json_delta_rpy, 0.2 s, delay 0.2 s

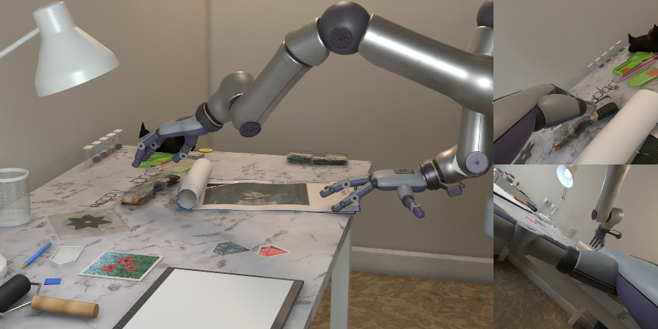R 334 278 715, 35 32 -88, 66 59 47, 106, tips 134 1 35, 30 126 133, 5 158 122, -21 151 116. L 707 494 796, 22 10 -97, -87 -42 -25, 46, tips 64 -64 120, 30 -125 133, 6 -128 136, -18 -121 132. Camera -645 1591 1284, 69 -68 -26, -70 -71 0

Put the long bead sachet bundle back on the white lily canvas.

{"left": {"position": {"x": 7.0, "y": 4.1, "z": 1.5}, "rotation": {"roll": -0.6, "pitch": 1.3, "yaw": -0.5}, "grip": 0.64, "thumb": {"thumb_x": -17.6, "thumb_y": 14.2, "thumb_z": 2.6}, "index": {"index_x": 0.0, "index_y": -2.7, "index_z": 0.1}, "middle": {"middle_x": 0.0, "middle_y": 0.9, "middle_z": -1.4}, "ring": {"ring_x": -0.1, "ring_y": -1.3, "ring_z": -0.5}}}
